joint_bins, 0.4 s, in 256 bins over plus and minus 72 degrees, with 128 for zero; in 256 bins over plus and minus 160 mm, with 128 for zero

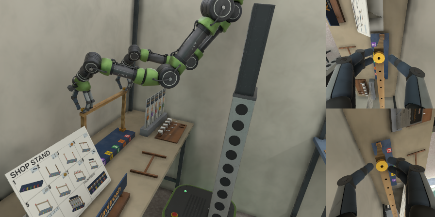R joints -34 29 72 -24 -72 -138, 604 89 336, -5 0 -100, -99 10 5, 32, tips 0 -25 146, 12 24 147, -12 25 147. L joints 34 25 78 24 -74 140, 588 516 338, -4 1 -100, 99 -10 -4, 32, tips 0 25 145, 12 -24 146, -12 -24 146. Torso joints 823. Base. Camera -125 1424 794, 30 -88 -36, -93 -36 10

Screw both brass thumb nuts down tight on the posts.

131 126 131 148 134 94 36 128 132 128 128 124 128 128 124 128 125 126 131 108 134 161 41 128 124 128 128 132 128 128 131 128 128 128 128 128
